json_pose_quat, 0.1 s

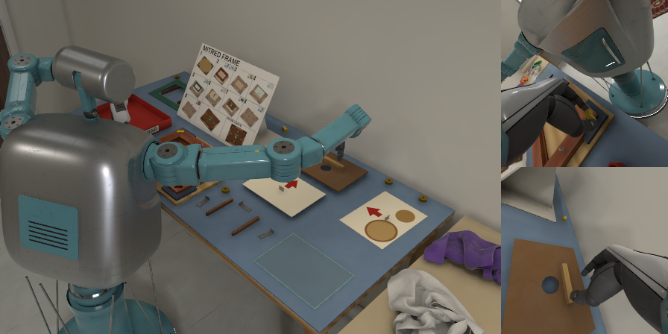R 556 -637 73, 3 2 -100, 96 29 4, 23, tips 15 20 125, 15 73 126, 7 44 74. L 396 79 77, 0 0 -100, 71 70 0, 10, tips 16 -29 124, 16 -63 125, 7 -45 63. Base. Camera -816 -770 973, 77 25 -58, 31 -95 0
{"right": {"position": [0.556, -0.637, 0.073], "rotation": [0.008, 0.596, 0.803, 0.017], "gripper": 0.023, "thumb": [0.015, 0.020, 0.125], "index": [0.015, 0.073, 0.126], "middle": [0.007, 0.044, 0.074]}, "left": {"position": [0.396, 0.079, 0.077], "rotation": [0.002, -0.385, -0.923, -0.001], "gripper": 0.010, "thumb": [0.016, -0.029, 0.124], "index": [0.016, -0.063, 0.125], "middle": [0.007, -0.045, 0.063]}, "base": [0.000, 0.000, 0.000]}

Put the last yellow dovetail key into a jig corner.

{"right": {"position": [0.555, -0.637, 0.074], "rotation": [0.009, 0.596, 0.803, 0.017], "index": [0.015, 0.073, 0.125], "middle": [0.007, 0.044, 0.073]}, "left": {"position": [0.395, 0.079, 0.077], "rotation": [0.002, -0.386, -0.923, -0.002], "gripper": 0.000, "thumb": [0.017, -0.041, 0.120], "index": [0.017, -0.051, 0.122]}, "base": [-0.007, -0.008, 0.108]}
